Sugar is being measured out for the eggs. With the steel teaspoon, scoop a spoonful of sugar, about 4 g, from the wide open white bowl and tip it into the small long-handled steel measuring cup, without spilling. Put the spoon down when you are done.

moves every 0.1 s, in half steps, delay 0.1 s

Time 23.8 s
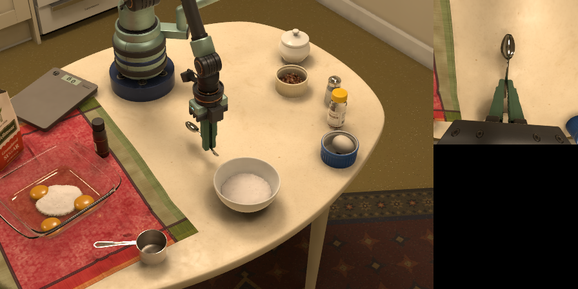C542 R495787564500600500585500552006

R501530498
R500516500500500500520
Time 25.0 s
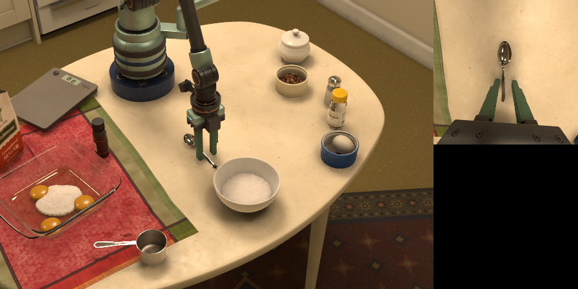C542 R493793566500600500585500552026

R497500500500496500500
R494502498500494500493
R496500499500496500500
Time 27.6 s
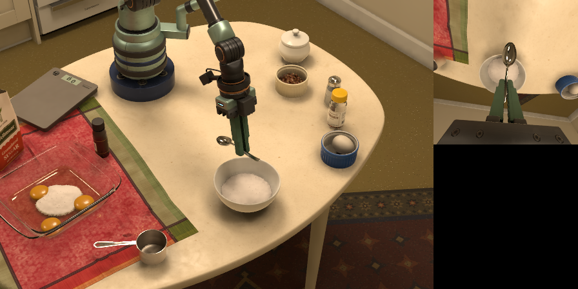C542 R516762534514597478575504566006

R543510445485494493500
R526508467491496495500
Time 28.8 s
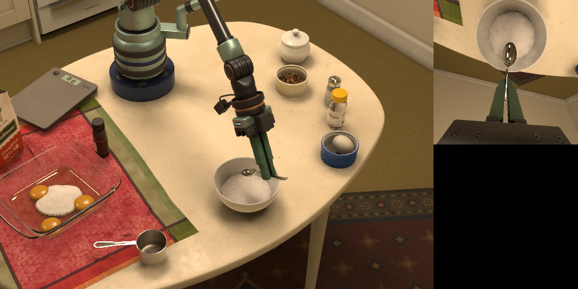C542 R529764519532582453571512569006

R505526497475500483500
R496536505487502490500
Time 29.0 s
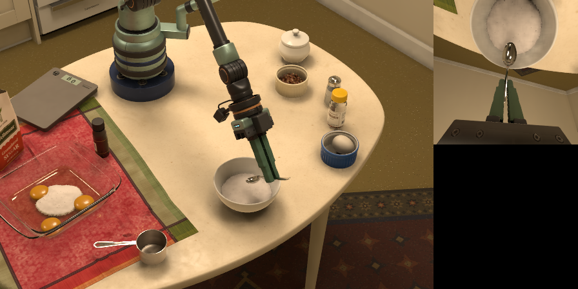C542 R530766518538573443572515568006

R488538509
R484536510502500504500
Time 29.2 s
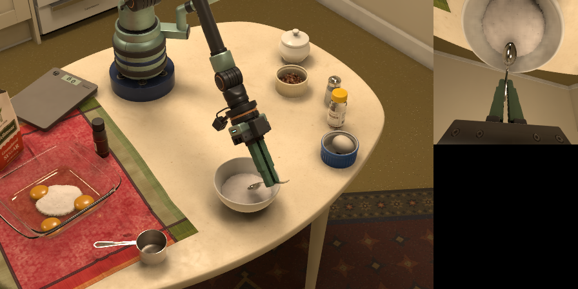C542 R530770519540570441573515567006

R483532515508498509500
R481528518512496514500
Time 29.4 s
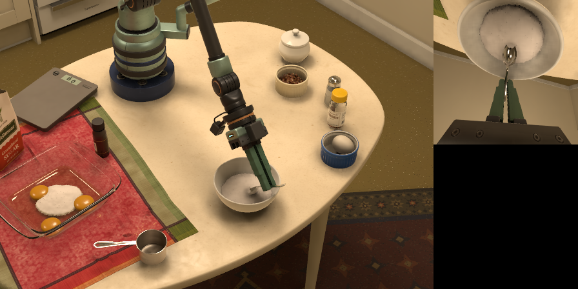C542 R528774520539572442572516567006

R484520518515490520500
R488514516519486525500
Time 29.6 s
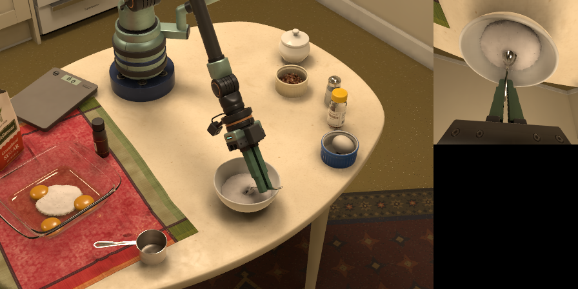C542 R526776521536575445571516569006

R495504513519484525500
R503496512516480525500
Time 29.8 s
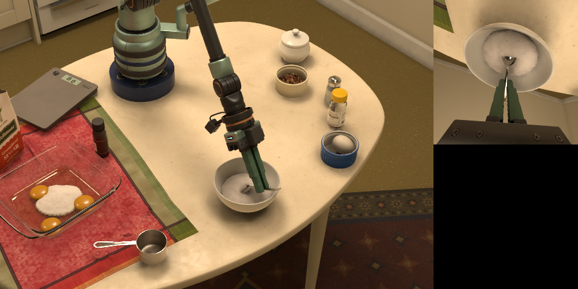C542 R525778523531582452566518573006

R506490512514476524500
R509490512511474521500
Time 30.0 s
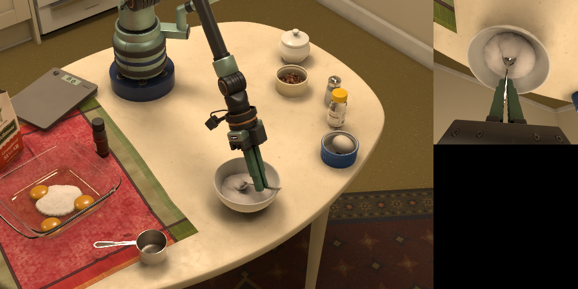C542 R525778525527588460558519579006

R510490513508470519500
R508492516506468518500
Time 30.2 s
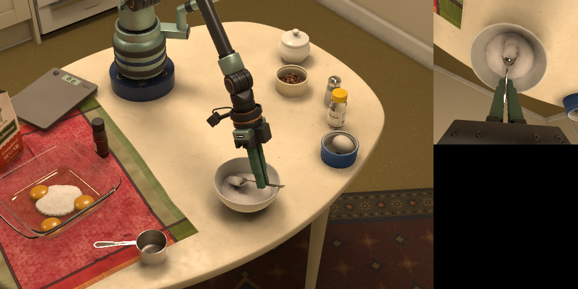C542 R526776526522592468546519587006

R505494519505468517500
R505494519503466515500
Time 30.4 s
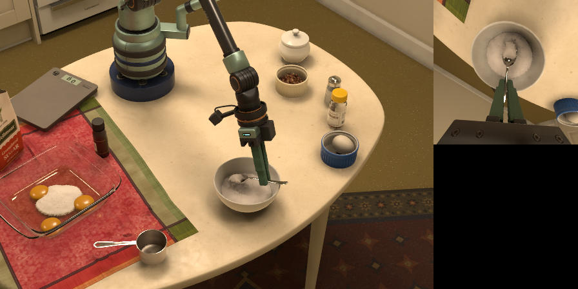C542 R527776528520594471536520591006

R504492521503464515500
R503492522502462514500
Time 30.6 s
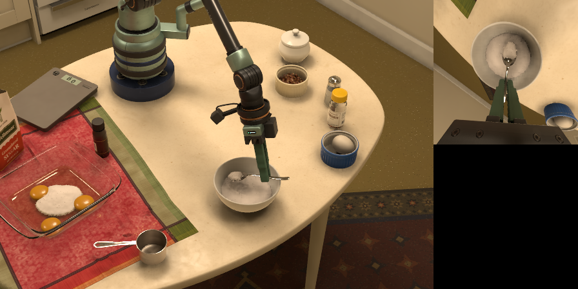C542 R527775530518595475523521595006

R499492524500460513500
R497494526500458513500
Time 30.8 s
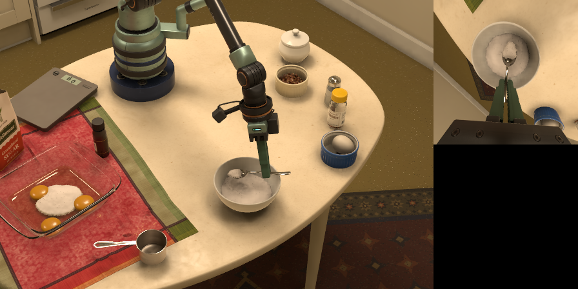C542 R527774533516597479503521598006

R496494525500458513500
R494494523499458512500
